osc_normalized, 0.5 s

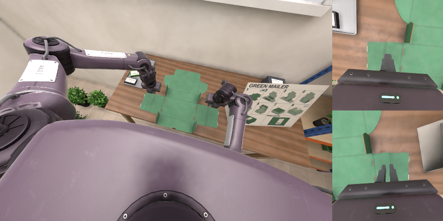R 511 -164 922, 20 1 -98, 3 -100 -1, 10. L 501 219 923, 20 0 -98, 2 -100 0, 0. Base. Camera 113 18 1558, 40 12 -91, 28 -96 0

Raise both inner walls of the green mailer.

[-0.129, -0.567, -0.287, -0.002, 0.075, -0.009, 1.00, -0.157, 0.566, -0.292, 0.002, 0.083, 0.000, 0.99, 0.000, 0.000, 0.000]
